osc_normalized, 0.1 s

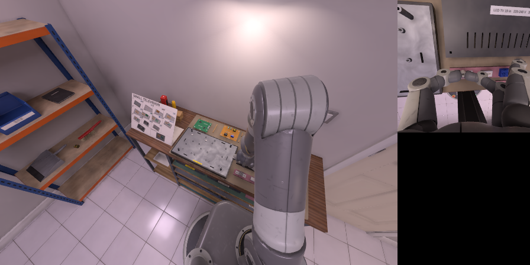R 462 104 953, 17 -11 -98, -4 -99 10, 5, tips 0 -16 158, 30 111 168, 0 12 161, -30 111 167. Base. Head 28 52. Camera 7 192 1741, 54 29 -79, 47 -88 0

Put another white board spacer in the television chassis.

[-0.003, 0.183, -0.003, -0.005, 0.001, 0.018, 1.00, 0.000, 0.000, 0.000, 0.000, 0.000, 0.000, 0.000, 0.000, 0.000, 0.000, 0.000, 0.000, 0.000, 0.000, 0.000, 0.000, 0.000]
